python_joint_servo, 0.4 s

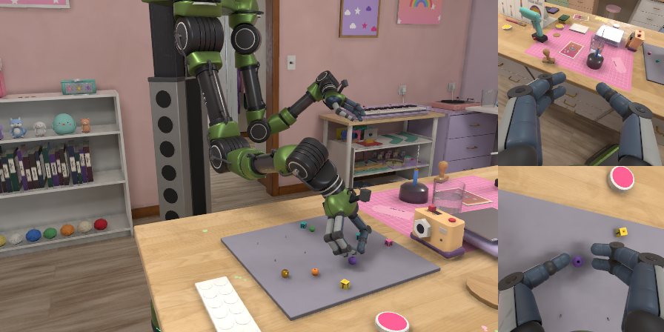R joints 38 20 86 33 -82 72, 602 -569 37, 37 -44 -82, -53 -83 20, 27, tips 0 -22 130, 12 21 131, -12 22 131. L joints 13 2 130 71 -102 60, 538 136 226, 75 -43 -50, -50 -87 0, 44, tips 0 31 145, 12 -30 146, -12 -30 146. Torso joints 551. Base. Camera 635 -1369 467, -31 91 -28, 95 32 -2
right.servo_j([0.656, 0.354, 1.506, 0.572, -1.425, 1.255])
right.gripper.move(0.027)
right.move_thumb(0.000, -0.022, 0.130)
right.move_index(0.012, 0.021, 0.131)
right.move_middle(-0.012, 0.022, 0.131)
left.servo_j([0.225, 0.033, 2.263, 1.239, -1.787, 1.052])
left.gripper.move(0.044)
left.move_thumb(0.000, 0.031, 0.145)
left.move_index(0.012, -0.030, 0.146)
left.move_middle(-0.012, -0.030, 0.146)
torso.move(0.551)
base.move(0.000, 0.000, 0.000)

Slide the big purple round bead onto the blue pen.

right.servo_j([0.648, 0.338, 1.465, 0.570, -1.363, 1.231])
right.move_thumb(0.000, -0.022, 0.129)
right.move_index(0.012, 0.022, 0.131)
left.move_index(0.012, -0.031, 0.146)
